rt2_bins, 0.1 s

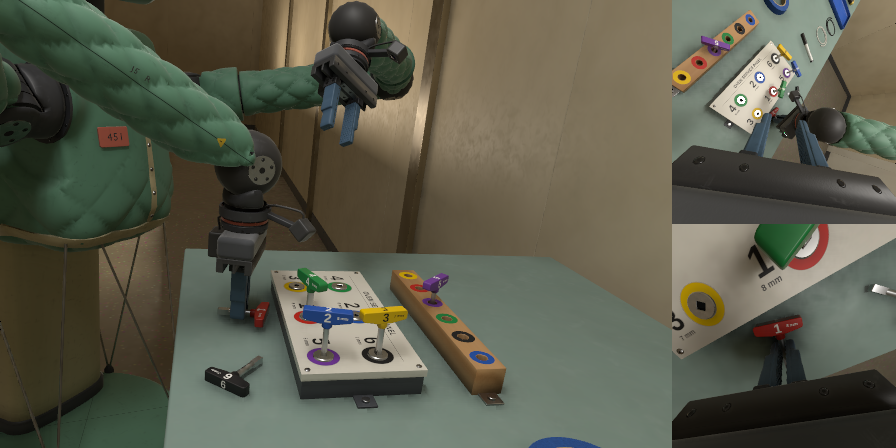R 634 -265 18, 0 0 -100, 39 -92 0, 8. L 687 -111 269, 23 -64 -74, -39 -75 53, 36. Camera 1025 -849 361, -38 88 -28, 90 43 11

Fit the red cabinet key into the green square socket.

0 128 128 135 129 125 130 255 126 119 123 128 128 128 172
